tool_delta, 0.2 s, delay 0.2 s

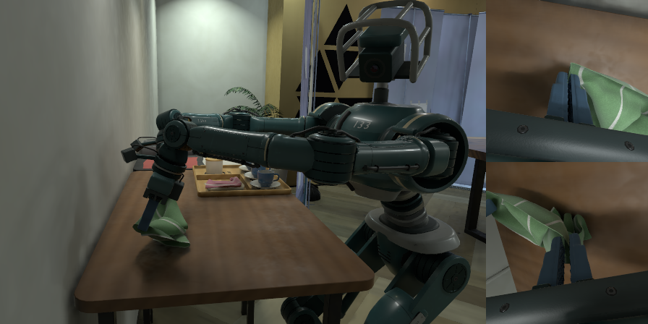R -199 288 932, 1 84 -54, -30 51 80, 9. L -204 300 755, -39 92 -4, -9 1 100, 2. Base. Camera 1185, 0 21 98, 100 -2 0

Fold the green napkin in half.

R487495475494495490496 L488498466497497505498 B500500500
